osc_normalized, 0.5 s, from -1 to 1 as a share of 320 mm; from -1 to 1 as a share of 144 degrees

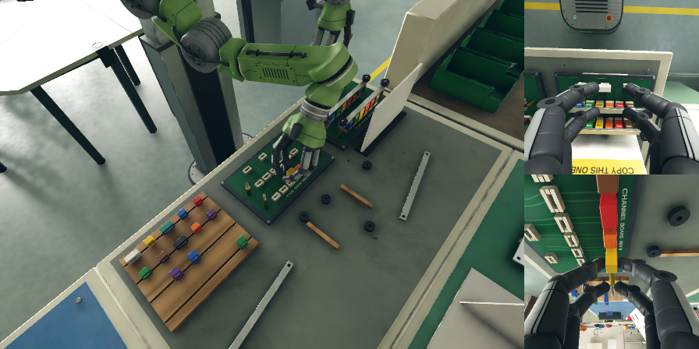R 550 -206 940, 0 -53 -85, 100 -1 0, 11, tips 19 -13 147, 18 14 146, -18 11 146, -18 -10 146. L 408 150 1013, 0 0 -100, 0 100 0, 32, tips 18 24 147, 18 -24 147, -18 -24 147, -18 24 147. Base. Camera 799 -498 1492, -43 37 -82, 72 69 -7

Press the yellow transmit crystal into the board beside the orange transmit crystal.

[-0.006, 0.003, -0.021, 0.000, 0.000, 0.000, 1.00, 0.000, 0.071, -0.041, 0.000, -0.097, -0.061, 0.000, -0.093, -0.060, 0.000, 0.093, -0.060, 0.000, 0.000, 0.000, 0.000, 0.000, 0.000, 0.51, 0.000, 0.000, 0.000, 0.000, 0.000, 0.000, 0.000, 0.000, 0.000, 0.000, 0.000, 0.000, 0.000, 0.000, 0.000]
